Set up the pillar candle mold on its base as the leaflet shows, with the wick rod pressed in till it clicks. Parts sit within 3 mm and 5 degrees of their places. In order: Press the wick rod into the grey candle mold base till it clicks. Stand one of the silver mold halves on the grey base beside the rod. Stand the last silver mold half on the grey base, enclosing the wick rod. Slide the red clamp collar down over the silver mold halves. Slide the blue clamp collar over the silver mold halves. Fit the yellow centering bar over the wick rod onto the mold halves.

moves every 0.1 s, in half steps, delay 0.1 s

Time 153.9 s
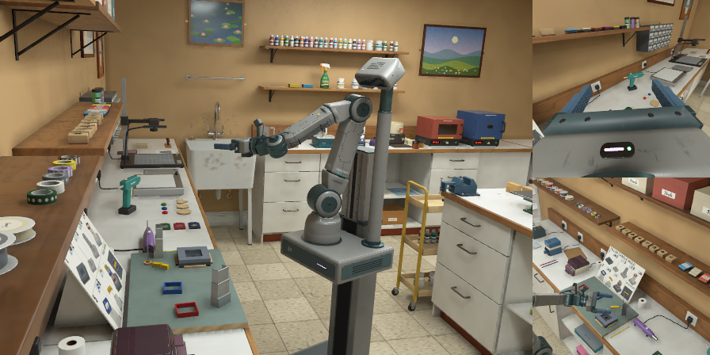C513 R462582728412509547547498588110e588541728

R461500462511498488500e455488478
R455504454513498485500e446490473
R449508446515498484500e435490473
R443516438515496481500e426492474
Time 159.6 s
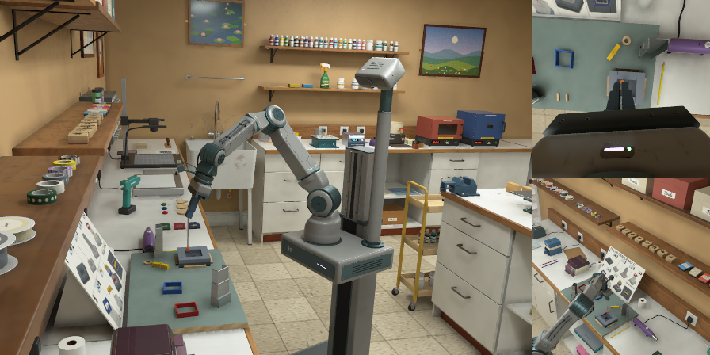C513 R442638666467593486462500593003e510557742

R512524514e505498510
R503508506e500500503
hold
hold
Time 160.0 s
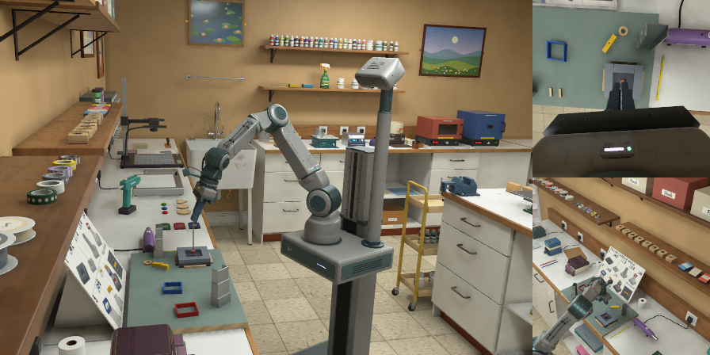C513 R444641668467593486462500593003e511557743

hold
R500504500
R501508501499502501500
R501510501
R501508501500500500500
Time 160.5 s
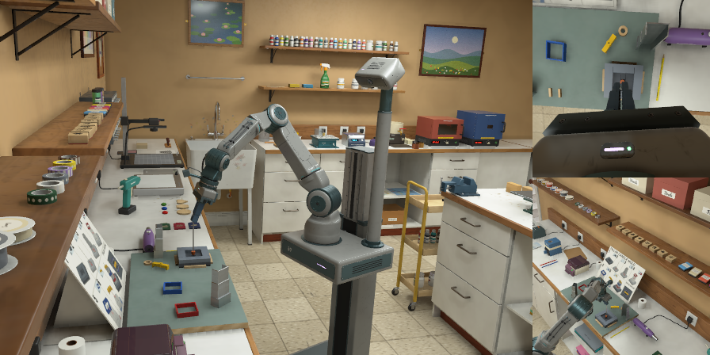C513 R444643668467593486463500593003e511557743

R501510501
R500512500
R500510500
R500510500
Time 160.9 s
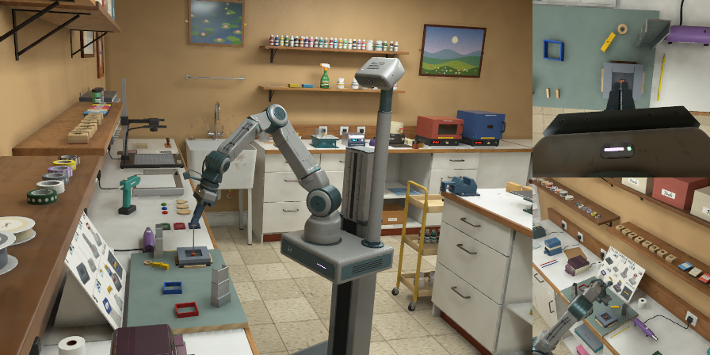C513 R444645668467593486463500593003e510557743

R500510500
R500510500
R500510500
R500512500
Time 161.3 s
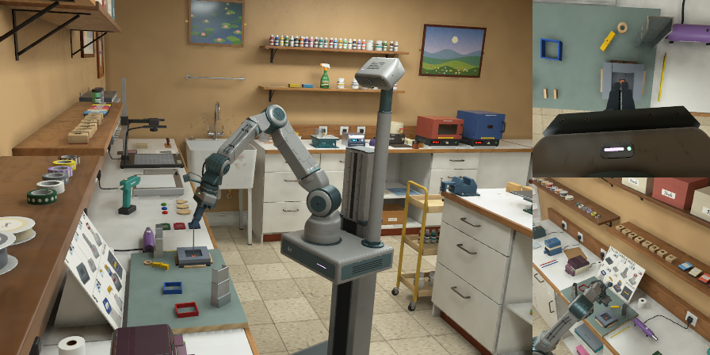C513 R444647668467593486463500593003e510558743

R500516500
R500520500
R499500499
hold
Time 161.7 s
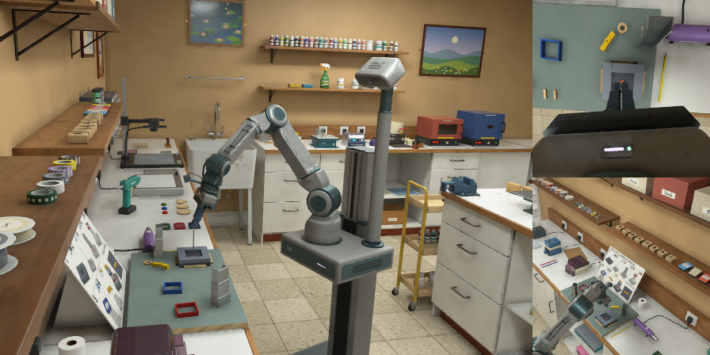C513 R444647668466593486463500593003e510557743

R501500499
hold
hold
hold
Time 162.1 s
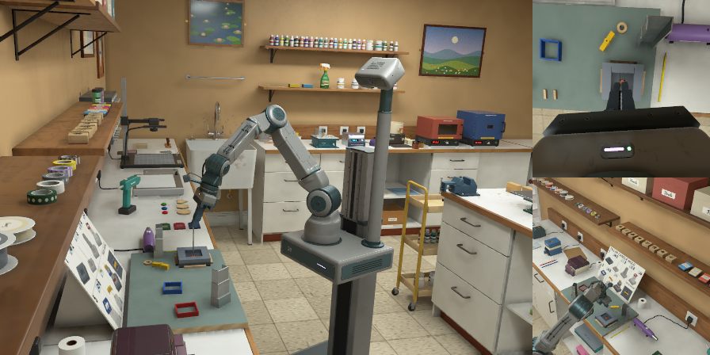C513 R443647668467593486463501593003e510558743

R501498499
R501496499
hold
hold
R500500500500500500500
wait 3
R501500499500500500527
hold
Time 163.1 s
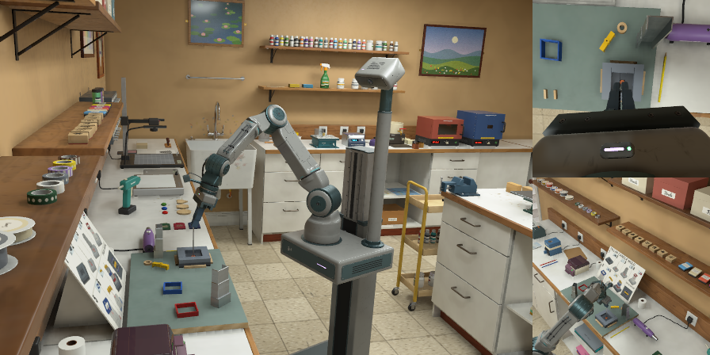C513 R443647668467593486463501593013e510558743

hold
hold
R507492504
R525472509
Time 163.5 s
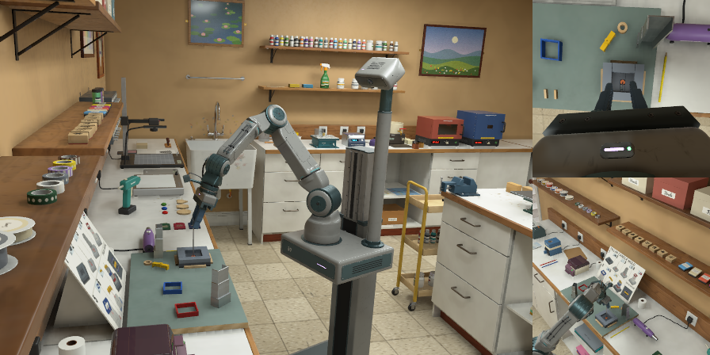C513 R444646668467593486463501593030e510557743

R543454504500498500500
R556450483500492500500
R556460453499488501488
R550478424499484501500
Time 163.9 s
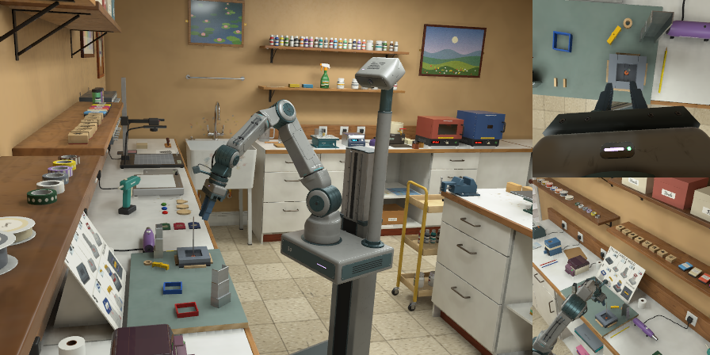C513 R456636662467593483457501590018e520551743

R543490402499480501500
R536498392497476503500
R533504392496474504500
R531506391496474504500
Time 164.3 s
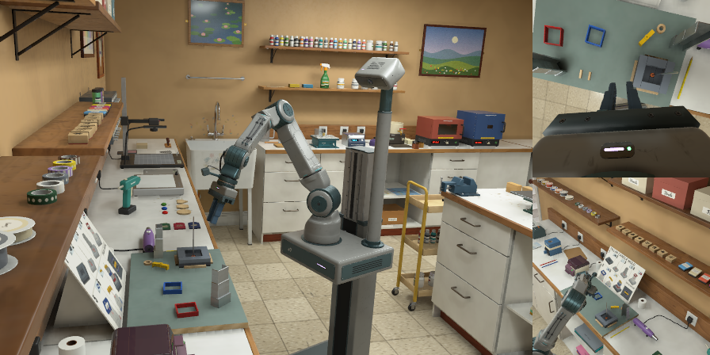C513 R463636642468592477443501582018e514553732

R529508391497478503500
R526510391497480503500e456530436
R526510391497478503500
R527510392496474504500
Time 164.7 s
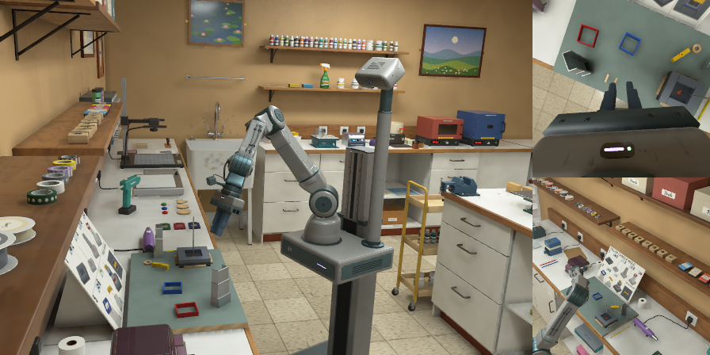C513 R469638618471591470430501572018e505559718

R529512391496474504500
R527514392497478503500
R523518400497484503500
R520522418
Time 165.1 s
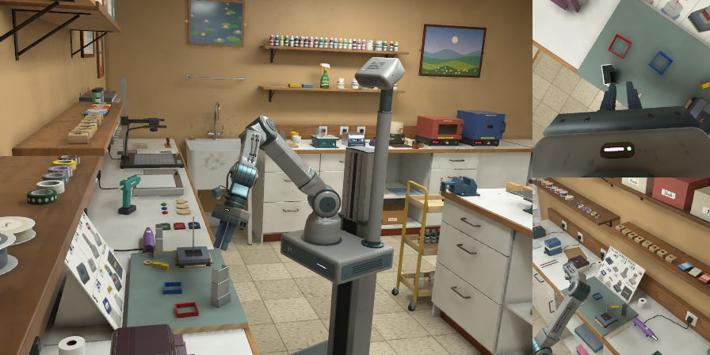C513 R475641595474590464419500559018e499567701

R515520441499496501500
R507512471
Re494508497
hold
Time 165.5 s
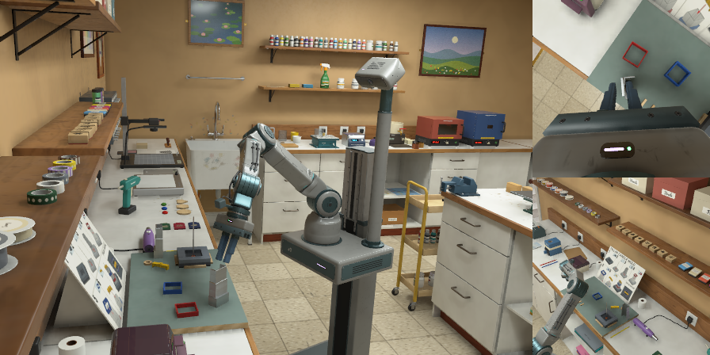C513 R477644587474589464418500558018e498571694

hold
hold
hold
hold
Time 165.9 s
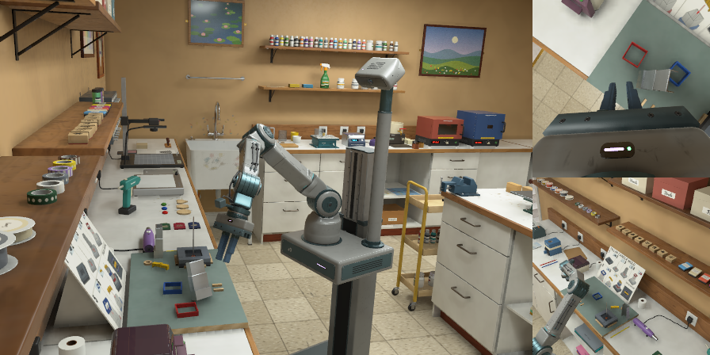C513 R477644587474589463418500558018e498571694

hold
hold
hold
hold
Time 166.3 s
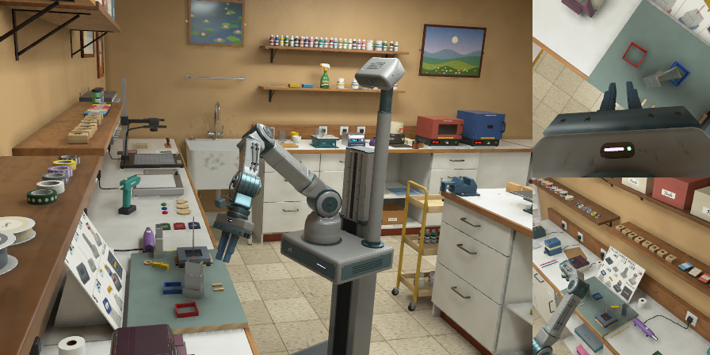C513 R477644587474589463418500558018e498571695

R493490502500510500500
R486482506500520500500
R478482510500528500500
R472490513499532501500
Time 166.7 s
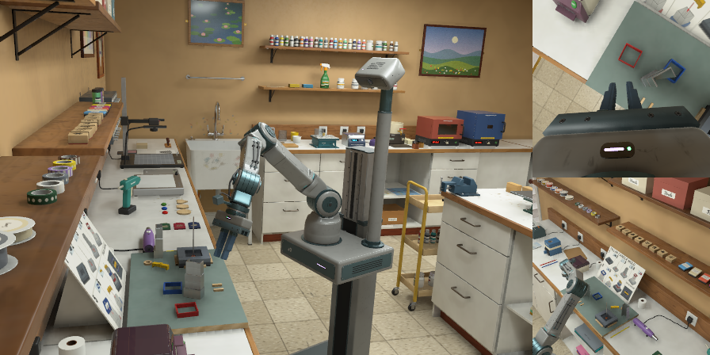C513 R474642589470589467427500568018e500569693

R474494511499536501500
R479496508500536500500
R482498508500536500500
R479498511500536500500
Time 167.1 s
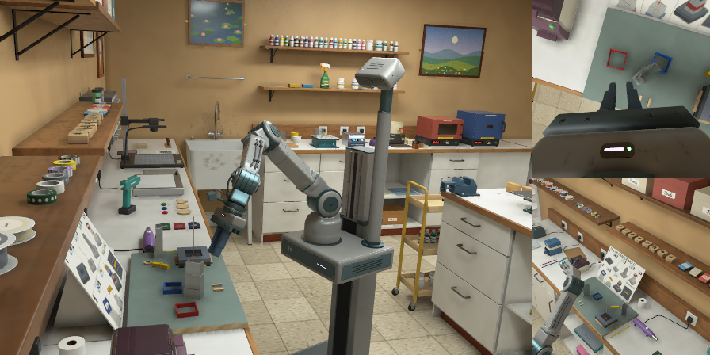C513 R468641591461589477451500587018e504568690

R477498514501536501500
R475498513500534503500
R475500510499534501500
R475500513500536500500e499512480
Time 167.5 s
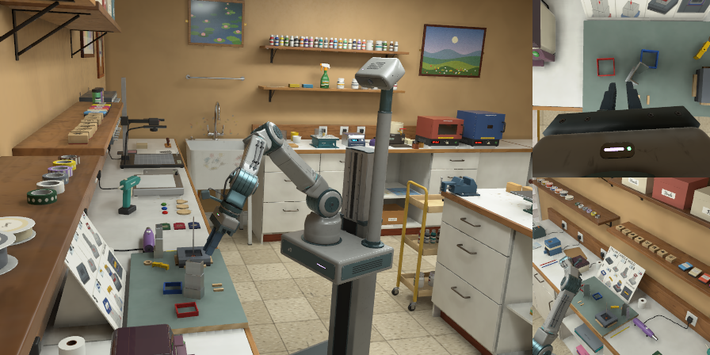C513 R464641593456589487472500596018e506568685

R478500512500536500500e498516479
R479502511500536500500
R483500509501534501500
R483500509501534501500
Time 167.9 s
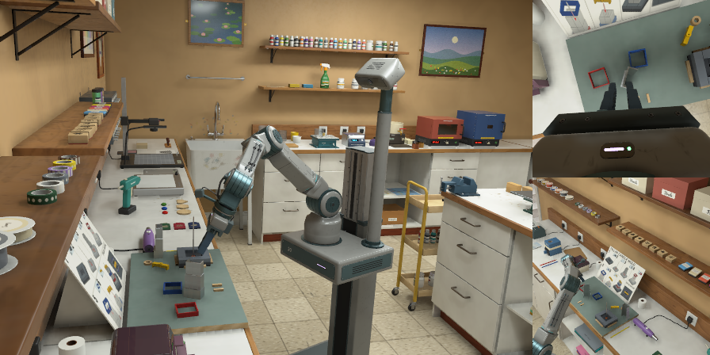C513 R459641596455589500498500600018e506572680

R481504512499536501500
R474508514499534501500
R478512512500530500500
R485518508500524500500
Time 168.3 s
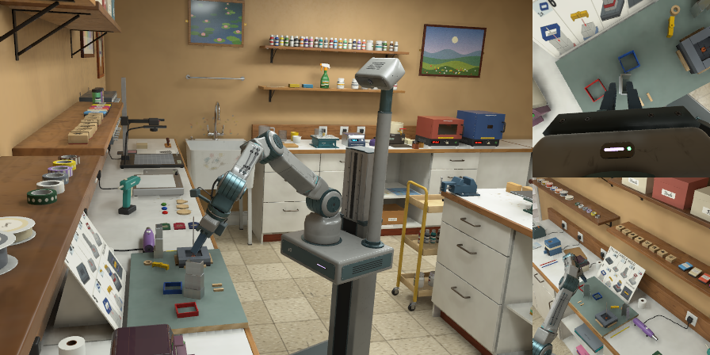C513 R454642598456589511524500597018e505576675

R493512505
R499504501500504500500
hold
R500500500
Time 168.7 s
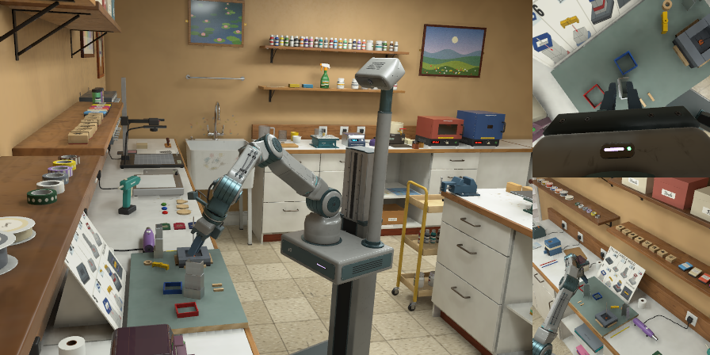C513 R454644599456589513529500596018e505577674

R500502500
R499514499500496500500
R497530494499492499500
R497536494
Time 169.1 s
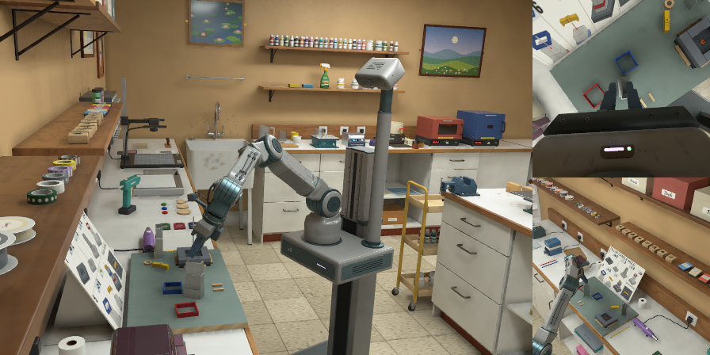C513 R453647598456589512527500596018e504578674

R499534499
R501534499
R500532500
R500520500
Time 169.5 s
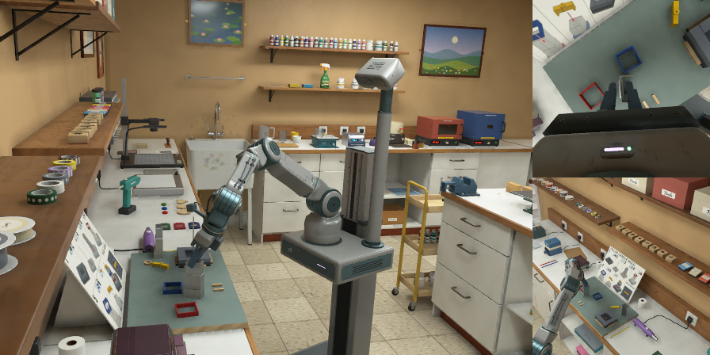C513 R453655598457589511526500597018e503580673

hold
hold
R500498500500500500482
hold
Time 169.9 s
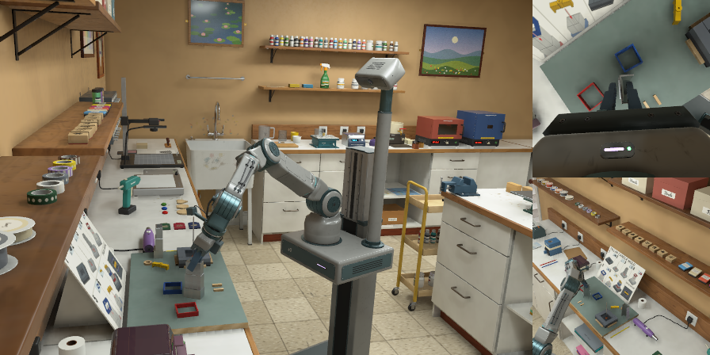C513 R453656598456589511526501597002e503581673

hold
hold
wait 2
R498472511500496500500
R496448526500490500500e499466537
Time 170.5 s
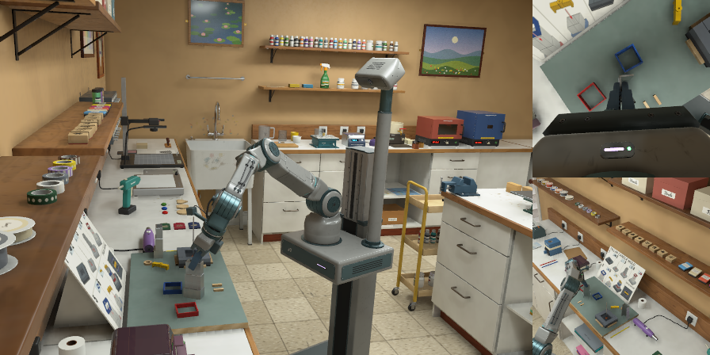C513 R453654598456589511525500597002e503579674

R494446554500486500500e498450565
R490462580500482500500
R488476594500476500500
R487486601500472500500
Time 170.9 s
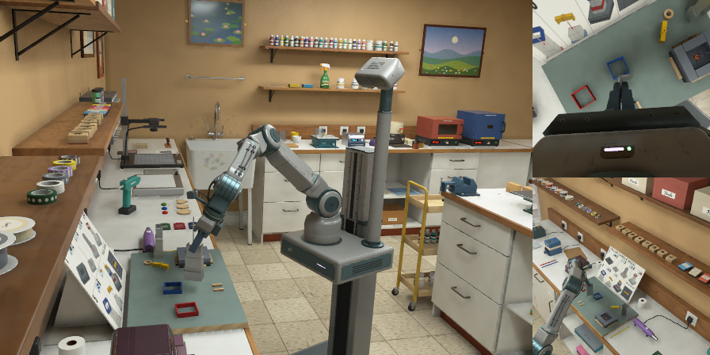C513 R451645617455589503508501600002e504567692

R488494603501474499500
R488498603503476500500
R487500601501474501500e524464589
R487502601500472500500
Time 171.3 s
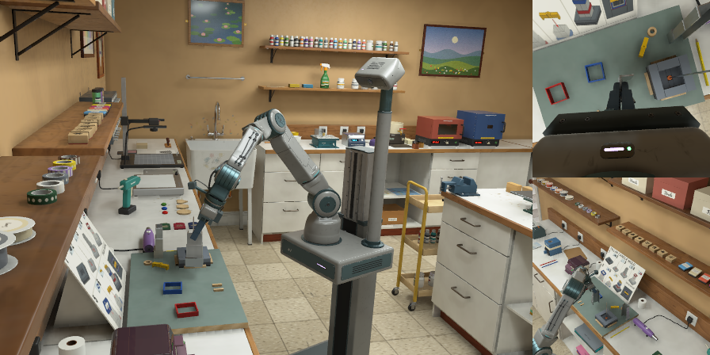C513 R448645639454589494488500599002e509556712

R484504604501478499500
R485504600501486499500
R486506587500490500500
R487508571500492500500
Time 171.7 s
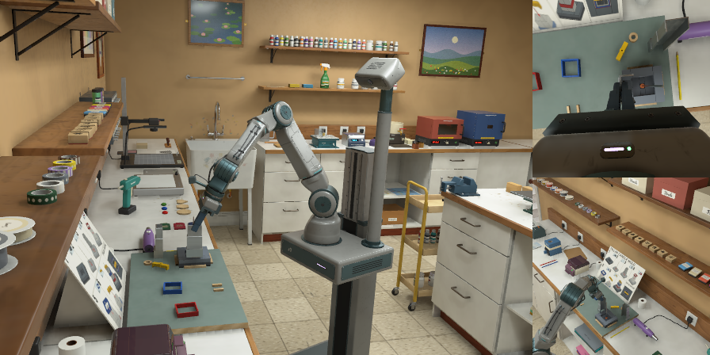C513 R445646659455589489477501597002e516551727

R491504540
hold
hold
R500500500
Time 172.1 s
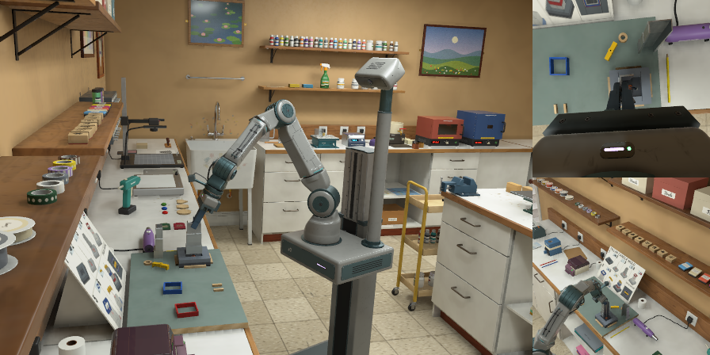C513 R444646662455589489476500597002e517551730

hold
hold
R500502500
R500506500500498500500
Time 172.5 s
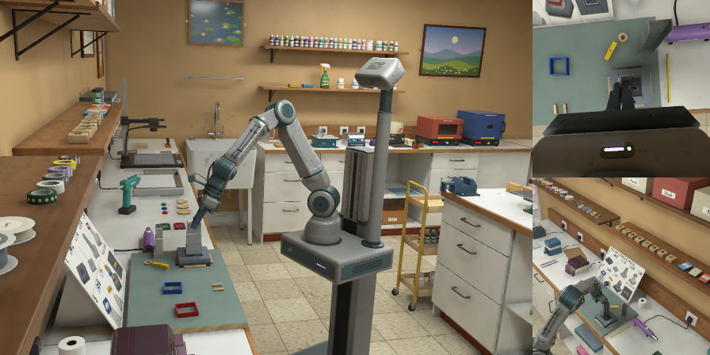C513 R444647662455589489476500597002e517551730

R501508499
R501510499
R501510499
R500510500
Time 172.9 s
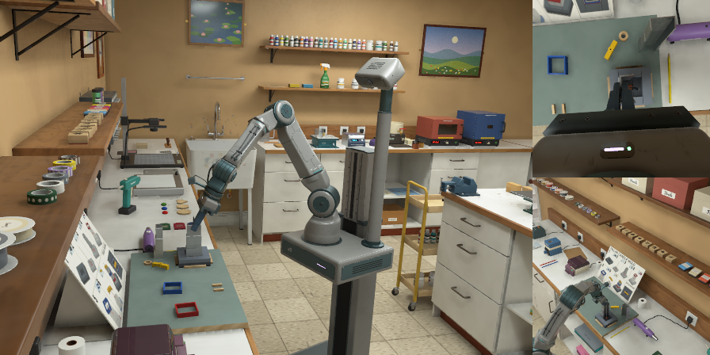C513 R444649662456589488475500597002e516552729

R500508500
R500510500
R500510500
R501510501
